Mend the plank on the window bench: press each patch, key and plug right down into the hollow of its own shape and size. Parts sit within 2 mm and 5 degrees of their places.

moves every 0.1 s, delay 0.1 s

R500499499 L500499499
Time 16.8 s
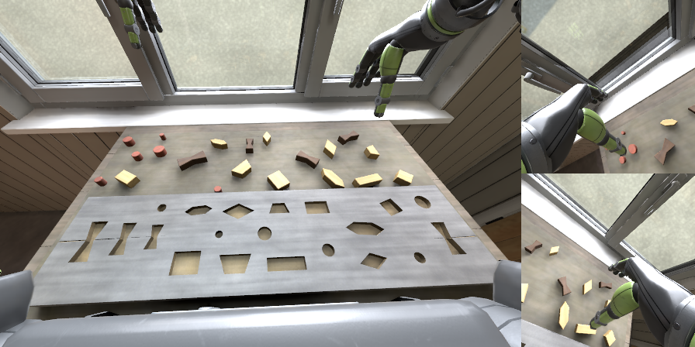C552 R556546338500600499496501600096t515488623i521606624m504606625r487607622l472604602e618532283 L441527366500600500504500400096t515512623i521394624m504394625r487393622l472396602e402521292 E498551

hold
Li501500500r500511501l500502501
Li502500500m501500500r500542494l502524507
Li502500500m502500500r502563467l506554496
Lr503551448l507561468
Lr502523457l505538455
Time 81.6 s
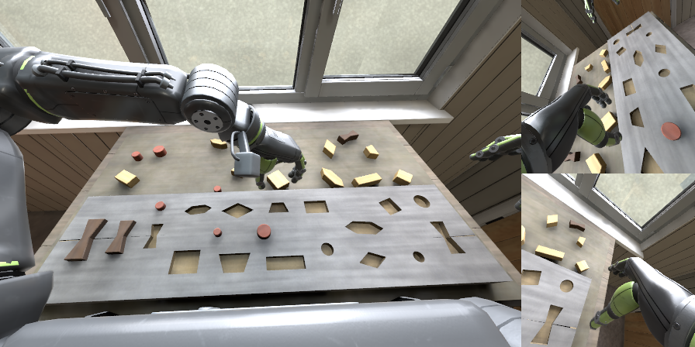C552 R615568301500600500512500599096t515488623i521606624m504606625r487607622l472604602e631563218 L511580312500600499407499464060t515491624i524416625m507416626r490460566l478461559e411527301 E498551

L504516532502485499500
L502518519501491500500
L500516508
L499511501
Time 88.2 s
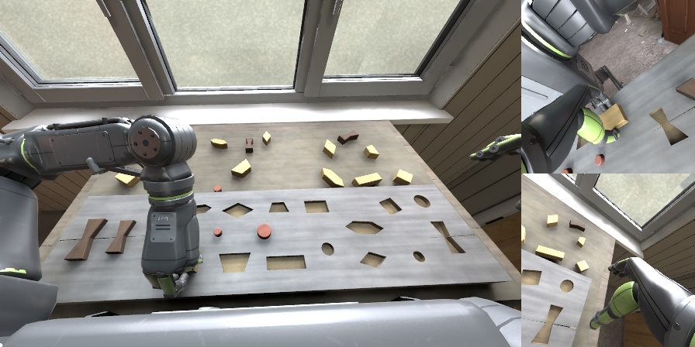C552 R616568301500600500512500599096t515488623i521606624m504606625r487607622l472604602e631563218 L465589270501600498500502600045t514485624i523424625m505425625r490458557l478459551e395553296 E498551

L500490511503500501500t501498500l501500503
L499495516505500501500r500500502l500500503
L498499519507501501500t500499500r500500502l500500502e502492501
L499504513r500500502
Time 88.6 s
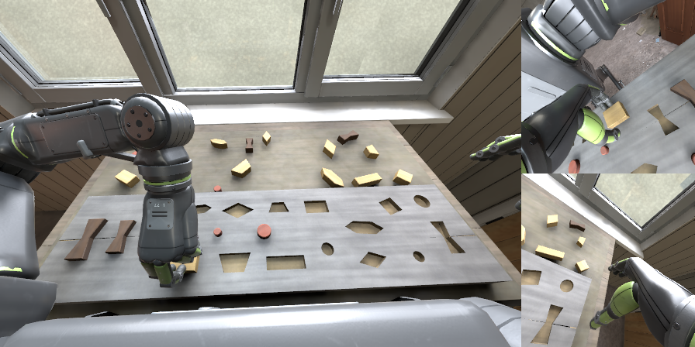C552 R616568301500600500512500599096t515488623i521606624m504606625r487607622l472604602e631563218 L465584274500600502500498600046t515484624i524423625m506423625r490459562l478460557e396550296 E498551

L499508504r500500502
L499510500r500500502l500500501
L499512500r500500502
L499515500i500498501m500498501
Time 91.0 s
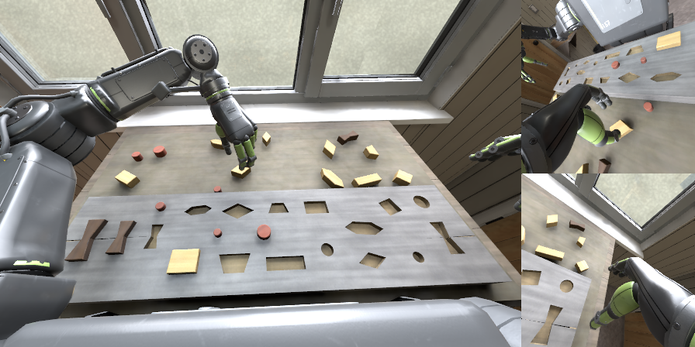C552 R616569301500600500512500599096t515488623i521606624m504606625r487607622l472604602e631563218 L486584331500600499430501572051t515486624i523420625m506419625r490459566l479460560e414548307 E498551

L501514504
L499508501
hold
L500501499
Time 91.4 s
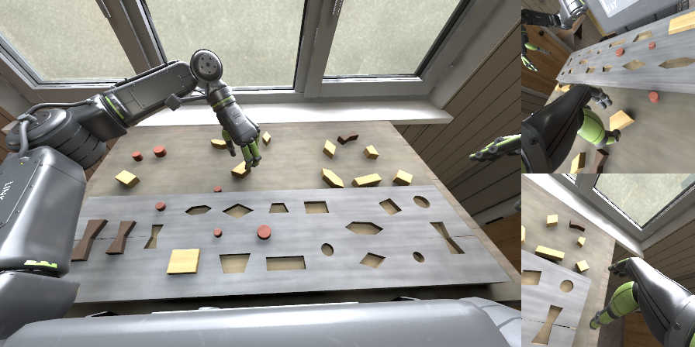C552 R615569301500600500512500599096t515488623i521606624m504606625r487607622l472604602e631563218 L488590335501600499426501568051t515486624i523420625m506419625r490459566l479460560e415552307 E498551

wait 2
L499499500
hold
L499503500t500496500i500505500m500505500
L499508500501500500500
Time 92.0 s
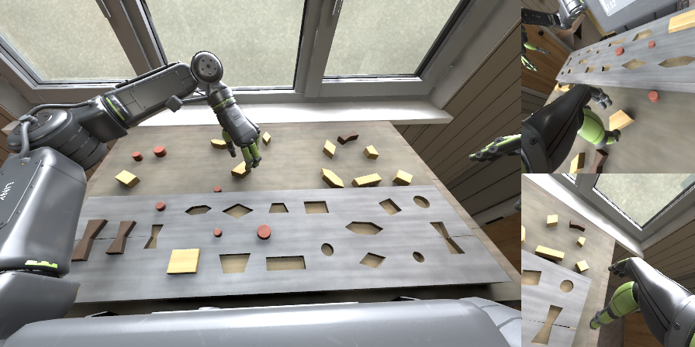C552 R616569301500600500512500599096t515488623i521606624m504606625r487607622l472604602e631563218 L488590335501600500427501568051t515486624i523420625m506419625r490459566l479460560e415552307 E498551

L499513500t500496500m500505500
L499515500t500496500i500504500m500505500
L499514499t500496500i500504500m500505500e498503499
L499511499t500496500i500504500m500505500e500503500
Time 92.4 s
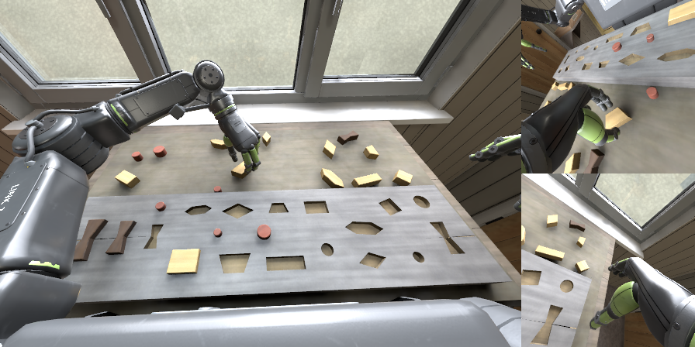C552 R615569301500600500512500599096t515488623i521606624m504606625r487607622l472604602e631563218 L488596335501600500427500568041t515482624i523426625m506426625r490459566l479460560e415555307 E498551

L499506500t500496500i500504500m500505500e500502500
Lt500496500i500504500m500505500e500500500
Lt500496500i500504500m500505500
Lt499500500i500499500m501500500
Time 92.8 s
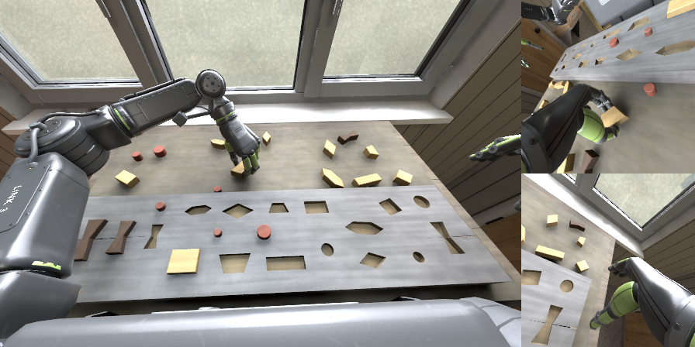C552 R616568301500600500512500599096t515488623i521606624m504606625r487607622l472604602e631563218 L488599335501600500427500568032t515478624i523431625m506432625r490459566l479460560e415555307 E498551

Lt501487497i500505499m500505498r500500499l500500499
L499496500t502473492i499511497m500511495r500500497l500500497
L499491500t504465487i498517495m499517493
L499481499t503467488r500500497l501500497
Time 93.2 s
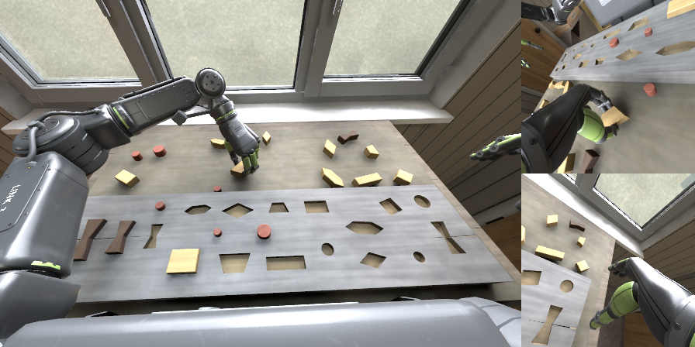C552 R615568301500600500512500599096t515488623i521606624m504606625r487607622l472604602e631563218 L488598335501600500427500568028t515475624i524432625m506432625r490459565l479460558e414555307 E498551

L499469497t503467488i498518495m499518493r500500497l501499498
L500464487500504500500l501499498
L500466472500510501500t504466487r500500497l500500498
L500474458500515501500e495486497
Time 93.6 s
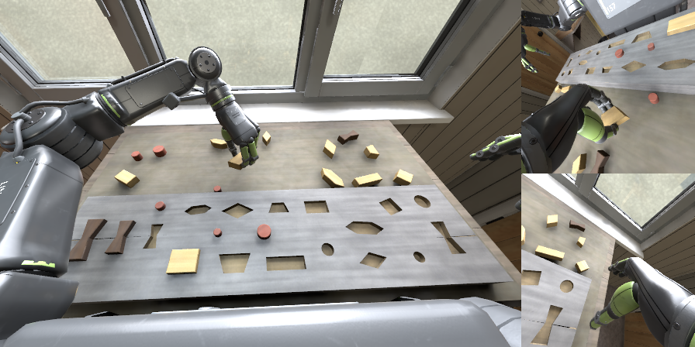C552 R616568301500600500512500599096t515488623i521606624m504606625r487607622l472604602e631563218 L488587333501600500428500570027t515475624i524433625m507433625r490459561l479460555e414550307 E498551

L500486447499518500500i498516495r500499497l500500498e492493496
L500495440499520500500e494498497
L500500437499522500500e498501499
L500501437499522500500r500499498l500499498e502500501
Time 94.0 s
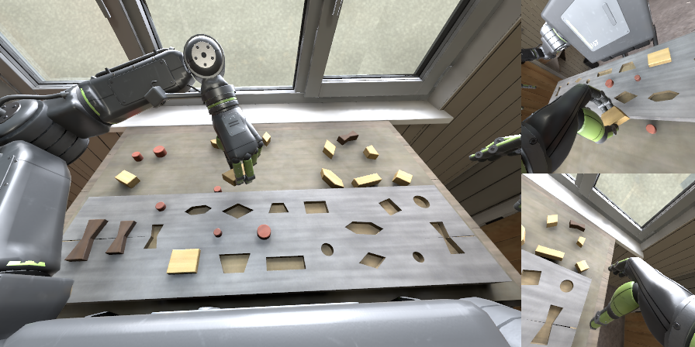C552 R616569301500600500512500599096t515488623i521606624m504606625r487607622l472604602e631563218 L488580311500600501449500586027t515475624i524433625m507433625r490459558l479460553e412546306 E498551

L500501438499522500500
L500503441499521500500
L500506446499519500500r499499499e516502507
L500508457499515499500e515502506
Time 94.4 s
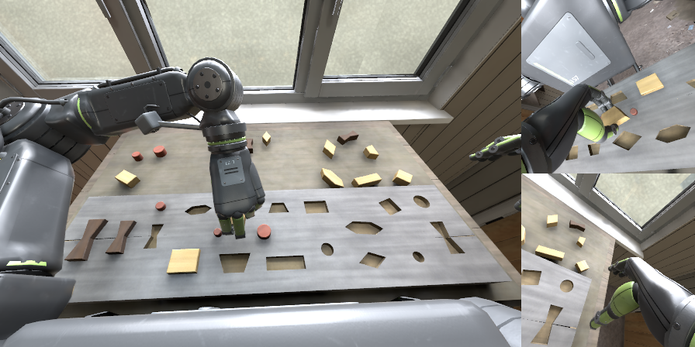C552 R616568301499600500512500599096t515488623i521606624m504606625r487607622l472604602e631563218 L488580287500600501476499597027t515475624i524433625m507433625r490458556l478459551e414547307 E498551

L500510472499510499500e512506505
L500510485499505499500e507507503
L499508494499502499500e503506501
L499505499e501503500
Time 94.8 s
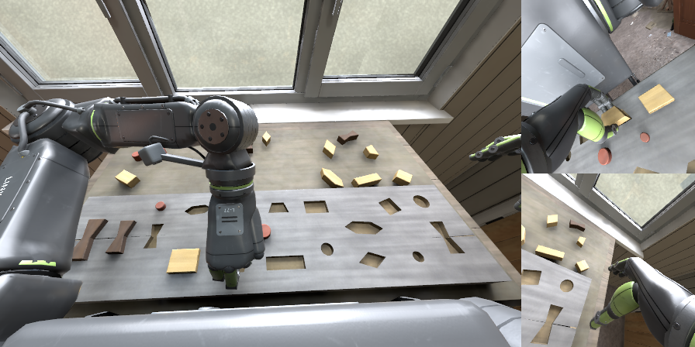C552 R615568301500600500512500599096t515488623i521606624m504606625r487607622l472604602e631563218 L489584270501600501496499600027t515475624i524433625m507433625r490457556l478459551e419548309 E498551

Re500500499 L499502500499500500500
hold
hold
hold
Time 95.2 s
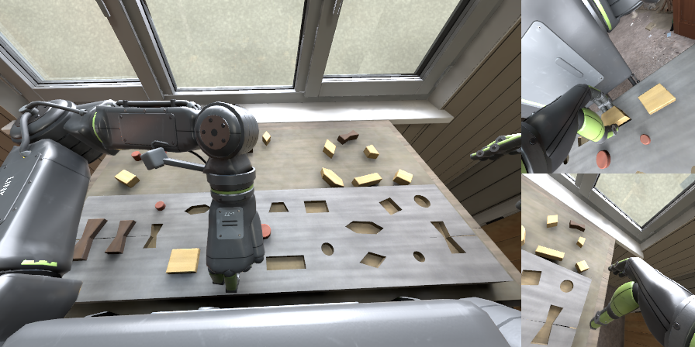C552 R615568301499600500512500599096t515488623i521606624m504606625r487607622l472604602e631562218 L489585270501600500496501600027t515475624i524433625m507433625r490457556l478459551e419548309 E498551

L500502500499501499500
L501506499498502499500
L500507500
L499506500
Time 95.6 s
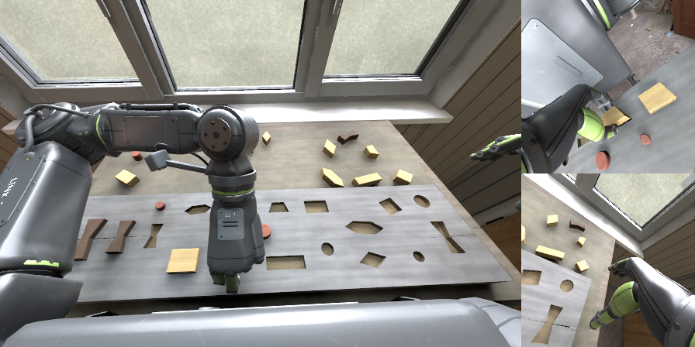C552 R615568301500600500512500599096t515488623i521606624m504606625r487607622l472604602e631562218 L489587269502600498498502600027t515475624i524433625m507433625r490457556l478459551e419550309 E498551

L499506500
L499506500
L499506501t505466487
L499507501
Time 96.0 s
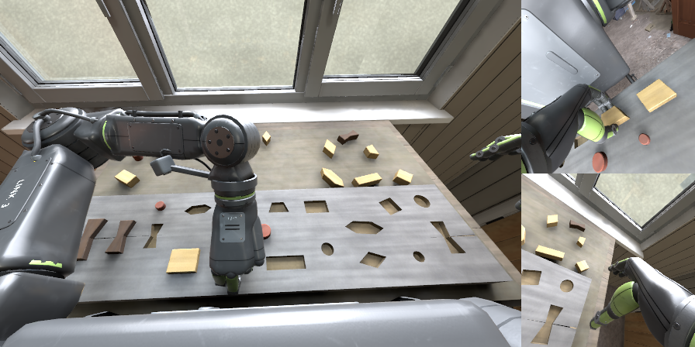C552 R615568301500600500512500599096t515488623i521606624m504606625r487607622l472604602e631562218 L489589269502600498498502600027t515475624i524433625m507433625r490457556l478459551e419552309 E498551

L499506500
hold
L499505501
hold
Lt504474491i498513496m499513495
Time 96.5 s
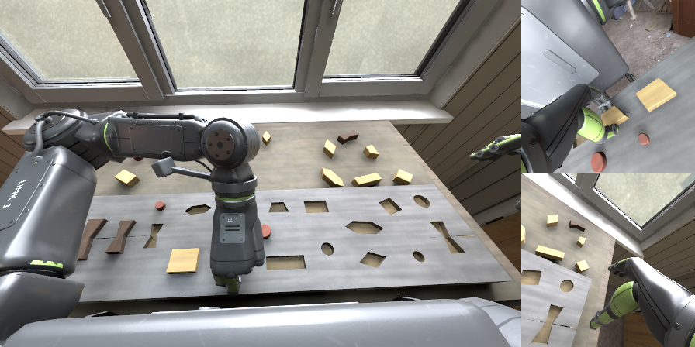C552 R615568301500600500512500599096t515488623i521606624m504606625r487607622l472604602e631562218 L489590270502600498498502600027t516475624i524433625m507433625r490457556l478459551e419553309 E498551

L499503501t501491498i499504499m500505499
L499502501t500501500i500499500m500499500
L499501501t500503500i500497500m500497500
L499499501t500505500i500495500m500495500
L499491500t500505500i500494500m500495500r500500503l500500503
L499485501t500503500i500497500r500501504l500501503
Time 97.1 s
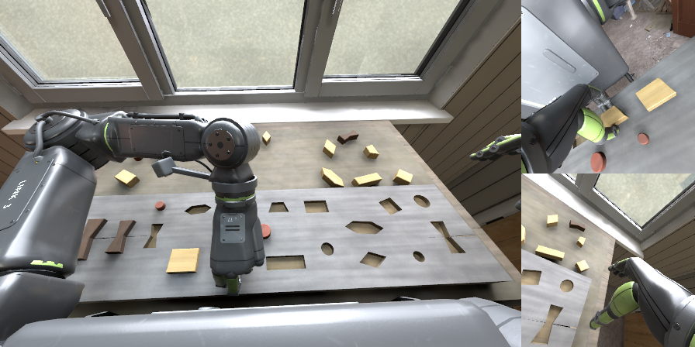C552 R615568301500600500512500599096t515488623i521606624m504606625r487607622l472604602e631562218 L489590270502600498498502600034t516478624i524429625m507430625r490457556l478459551e419553309 E498551

L499486504502500500500t499500500m499499500r500502507l501502506
L499489508503500501500r500500504l500501504
L499494514506500502500r500499504
L499499516507500502500t500499500r500500502l500500502
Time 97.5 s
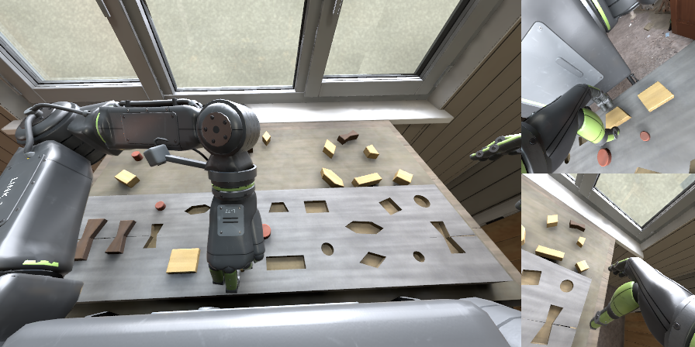C552 R615568301500600500512500599096t515488623i521606624m504606625r487607622l472604602e631562218 L489585271501600500498500600039t515481624i524426625m506427625r490459562l478460556e420549309 E498551

L499504510r500500502e501495500
L499508503
L499511500501500500500r500501501l501500501
L499512500r500501501
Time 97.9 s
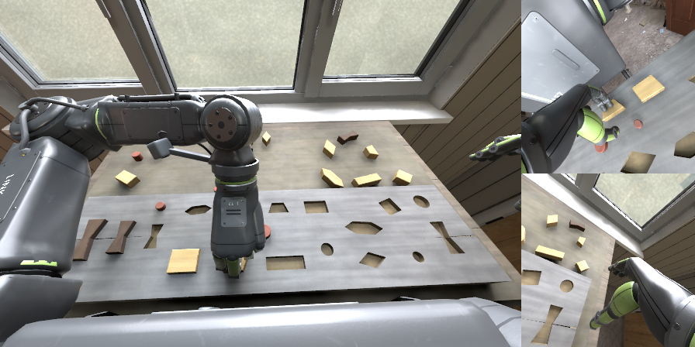C552 R615569301500600500512500599096t515488623i521606624m504606625r487607622l472604602e631563218 L489586276499600506498494600038t515480624i524427625m506427625r490458564l478460558e420547309 E498551

L499515501
L499516502i500498501m501497501r500501501
L499514502m501496502
Li499496502
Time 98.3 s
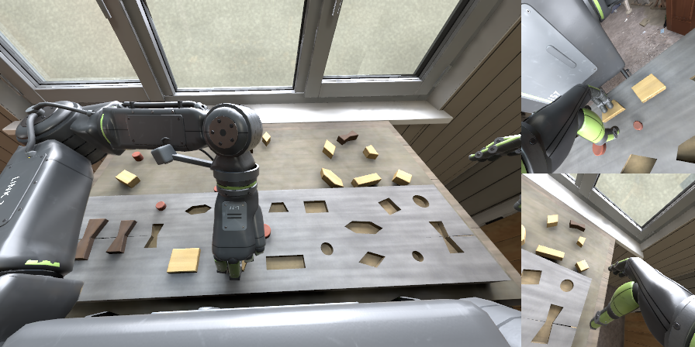C552 R615569301500600500512500599096t515488623i521606624m504606625r487607622l472604602e631563218 L489588275499600505498495600035t515480624i524429624m506430624r490460566l479460559e420549310 E498551

Lm500493503
Li499495503
L499509503t500497500i500499502m500497502
L499496503t501491499i500500501m500501501r500500499
L499483506502499500500t502479495i499507499m500508498r500500497l500500498
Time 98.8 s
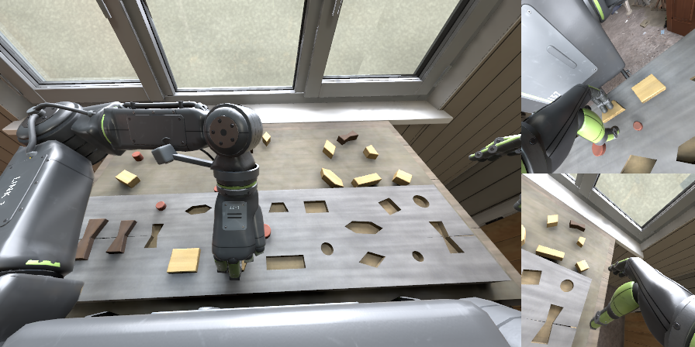C552 R615569301500600500512500599096t515488623i521606624m504606625r487607622l472604602e631563218 L489588275499600505498495600035t515480624i523430624m506430624r490460566l479460559e420549310 E498551

L500476519498491499500t503470490i499514496m500515495e491487496
L500479536495481498500t499506502i500499501m500498501r500500501l500501501
L500488550496473498500l500500502
L501496558498470499500t498520505e484500493
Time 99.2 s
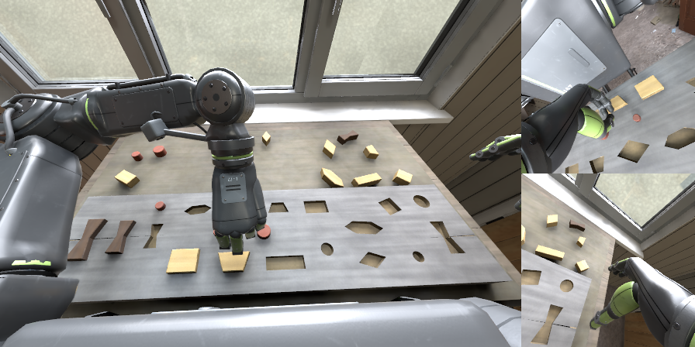C552 R615568301499600500512500599096t515488623i521606624m504606625r487607622l472604602e631562218 L489580284499600502484498599003t517457619i523438623m506439622r490460564l478461558e416546308 E498551

L502499562500468500500e487498494
L502500562501467500500l501500500e492498496
L502500562501467500500t500501500e496499498
L502501563501467500500e501496500
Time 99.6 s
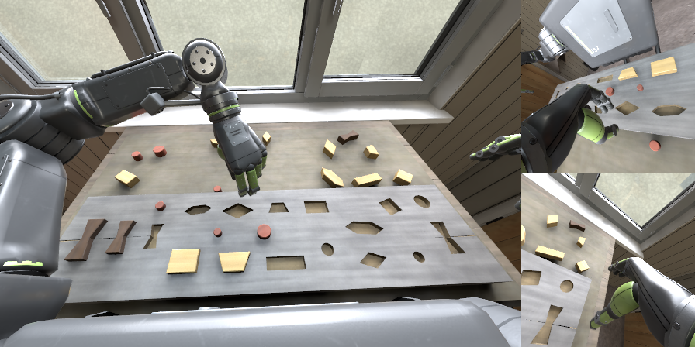C552 R615568301500600500512500599096t515488623i521606624m504606625r487607622l472604602e631562218 L490579307500600499445501583031t515476624i523430626m506430625r490460566l478460559e411546305 E498551

L502501563501467500500
L502500562501467500500
L502502559501468500500
L502505556502470500500e511495504
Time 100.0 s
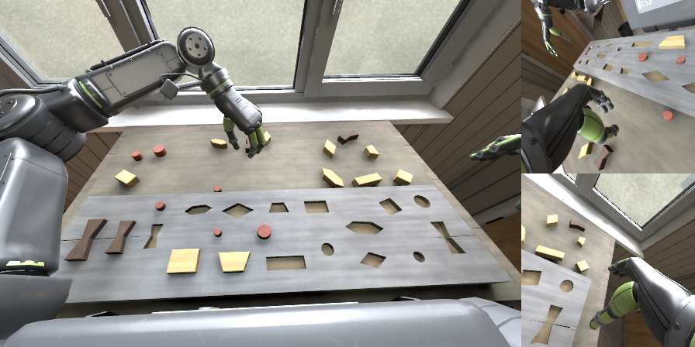C552 R616568301500600500512500599096t515488623i521606624m504606625r487607622l472604602e631562218 L491580338500600499409500541032t515477624i523430626m506430625r490460566l479461559e413545306 E498551

L502510547502474500500
L502514537501479499500
L502517523501488499500
L501517510501495500500
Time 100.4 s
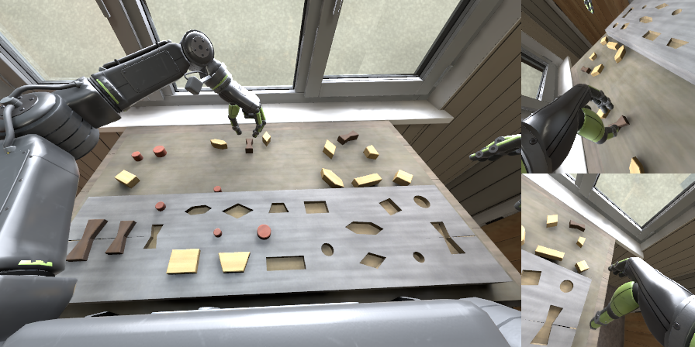C552 R616568301500600500512500599096t515488623i521606624m504606625r487607622l472604602e631562217 L491584359500600499400500503032t515477624i523430626m506430625r490460566l479461559e417545308 E498551

L500512502
L500507499501500500500
L500503499
hold
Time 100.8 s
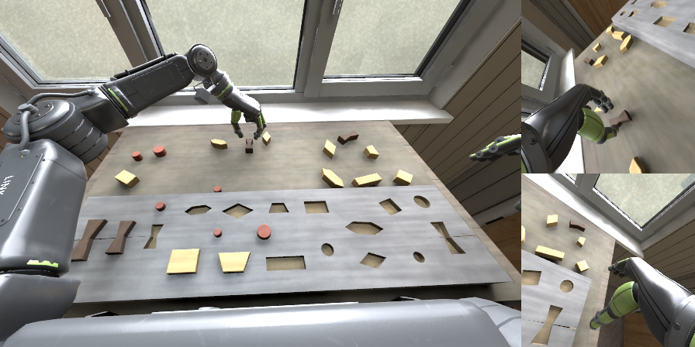C552 R615568301500600500512500599096t515488623i521606624m504606625r487607622l472604602e631562217 L492590361500600500400500498032t515477624i523430626m506430625r490460566l479461559e418548308 E498551

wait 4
L499499499
hold
hold
L499505500t500495500i500506500m500505500
L499511500
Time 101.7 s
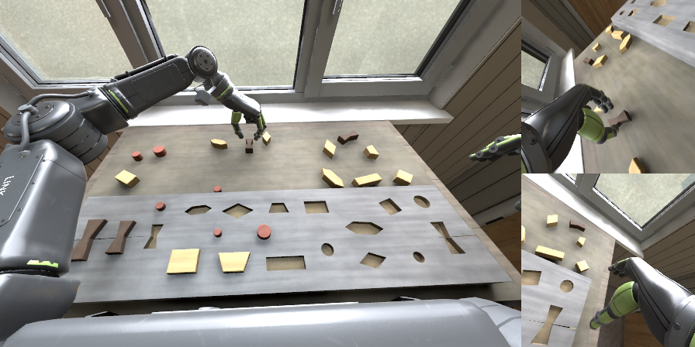C552 R615568301500600500512500599096t515488623i521606624m504606625r487607622l472604602e631562217 L492590361500600500400500498032t515477624i523430626m506430625r490460566l479461559e418548308 E498551

L499514500500501499500i500506500m500505500
L499515500t500496500i500506500m500505500
L499512500t500496500i500506500m500505500
L500509499t500496500i500507500m500505500
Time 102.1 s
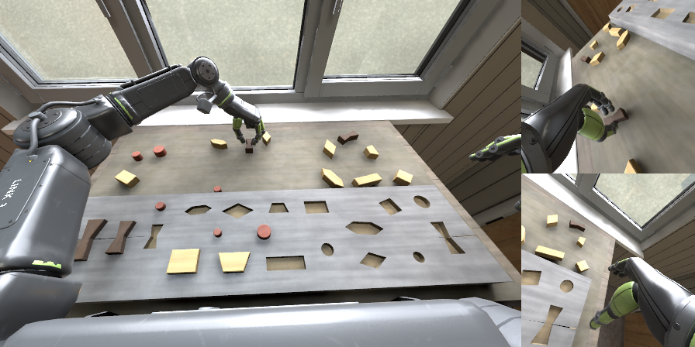C552 R615568301500600500512500599096t515488623i521606624m504606625r487607622l472604602e631562217 L492596361501600500400501499020t515472624i523437626m506436625r490460566l479461559e417552308 E498551

Lt500496500i500507499m500505500
L499501500t500499500i500507499m500505500
Lt500496499i500503499m500502499
Lt501486496i499506498m500505497r500499498l500500498
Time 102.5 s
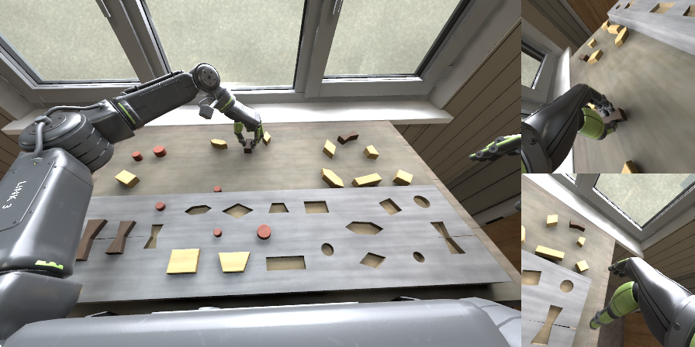C552 R615568301500600500512500599096t515488623i521606624m504606625r487607622l472604602e631562217 L492599361501600500400501499012t515469625i524443626m506441626r490460566l479461559e417553308 E498551

L499499499t503476492i498510496m500509495r500500497e500496501
L499494499t503474490i497512495m499510494r500500497l500500497
L499486499i497513494m499512494r500500497
L499475498500500500500r500500497l501499498
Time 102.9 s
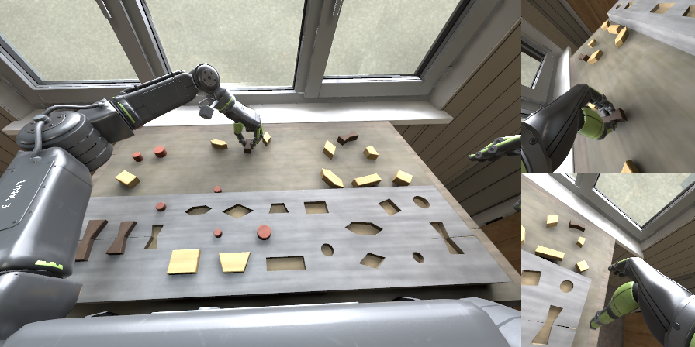C552 R616569301500600500512500599096t515488623i521606624m504606625r487607622l472604602e631563217 L492598361501600500400501499009t515467624i524444626m506442625r490460563l479460557e417553308 E498551

L497465495m500512495r500500497l501499498
L490464484r500500497l501499498
L482469472e473480486
L474479460500499501500i497513495r500499497l500500498e461486478
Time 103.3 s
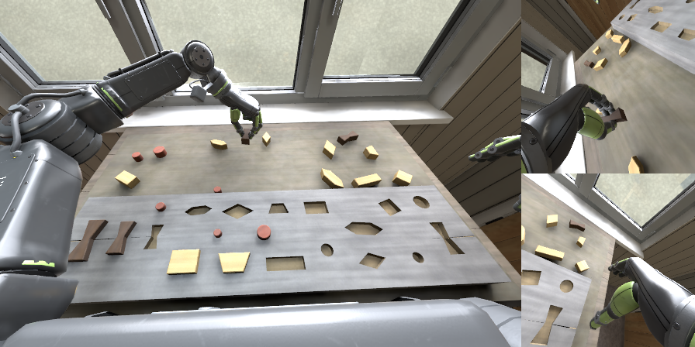C552 R615569301499600500512500599096t515488623i521606624m504606625r487607622l472604602e631563217 L490586358501600501400501499009t515467624i524444625m507442625r490460560l479459554e414547307 E498551

L470489451e455494472
L467496447l500500498e453501467
L467500446e456501463
L467501446499499499500t504476491r499499499l500499499
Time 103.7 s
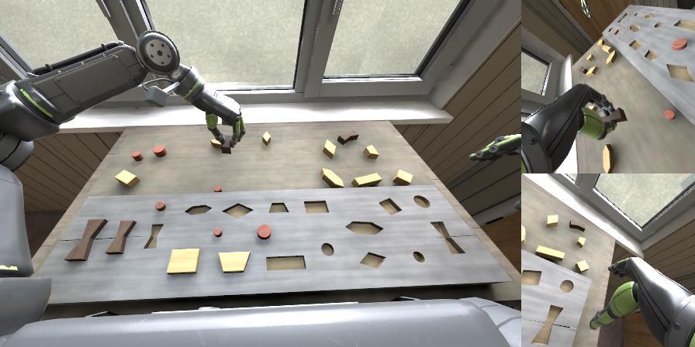C552 R616568301499600500512500599096t515488623i521606624m504606625r487607622l472604602e631563218 L478579338500600501400500498009t515467624i524444626m507442625r490459557l479459552e395543295 E498551

L467501445
L466500446
L466501446m498512494r500498499
L467502447
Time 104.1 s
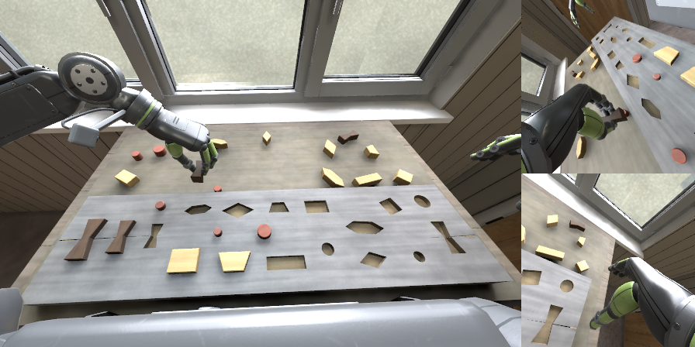C552 R616568301499600500512500599096t515488623i521606624m504606625r487607622l472604602e631562218 L464579315501600501400501497009t516467624i524444626m507442625r490458557l478458551e378545275 E498551

L468502448
L471504453499499500500
L475506460
L482509472
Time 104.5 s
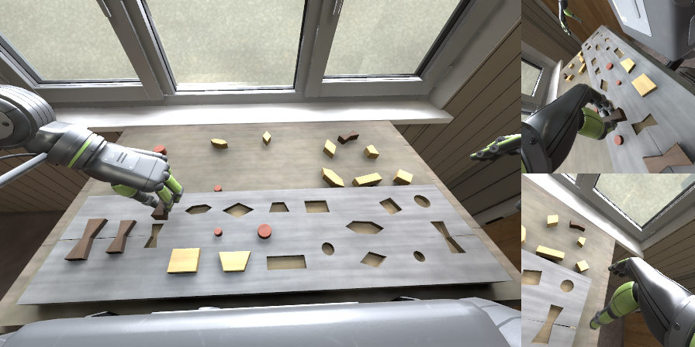C552 R616568301499600500512500599096t515488623i521606624m504606625r487607622l472604602e632562218 L450580292501600501400501496009t516467624i524444626m506442625r490457556l478458551e368549249 E498551

L489511483
L494509493
L497506499
L499504501
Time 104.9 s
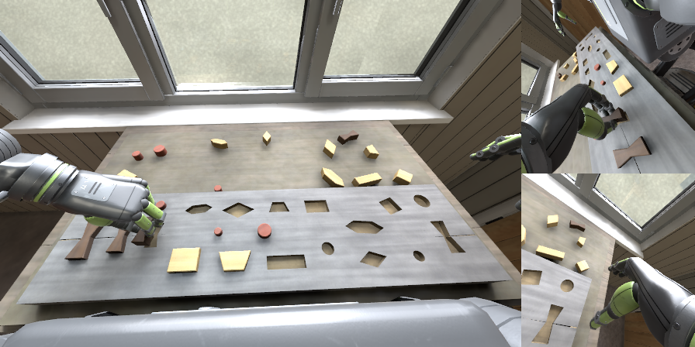C552 R616568301500600500512500599096t515488623i521606624m504606625r487607622l472604602e632562218 L445584283501600501400501496009t516467624i524444626m506442625r490457556l478458551e367551235 E498551

hold
hold
L500499501
L500500502
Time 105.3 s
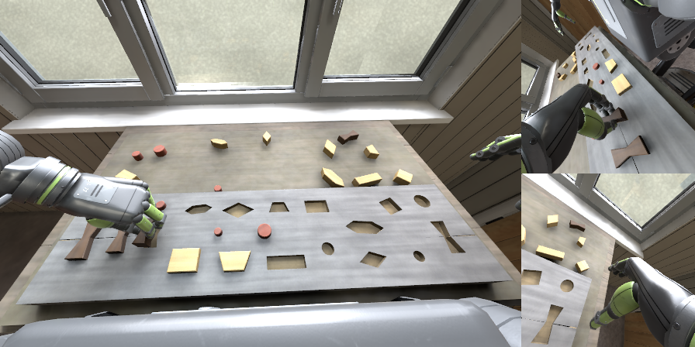C552 R616568301500600500512500599096t515488623i521606624m504606625r487607622l472604602e632562218 L445585283501600501400501496009t516467624i524444626m506442625r490457556l478458551e367552235 E498551

L500503502499497497500
L501506502499495495500
L501507502500496496500
L500507501
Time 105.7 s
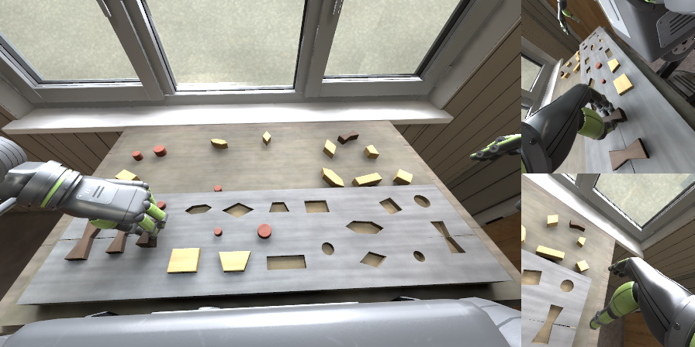C552 R616568301500600500512500599096t515488623i521606624m504606625r487607622l472604602e632562218 L445587283505600500400505491009t516467624i524444626m506442625r490457556l478458551e367552233 E498551

L500506501
L500506501
L499508501
L499510501
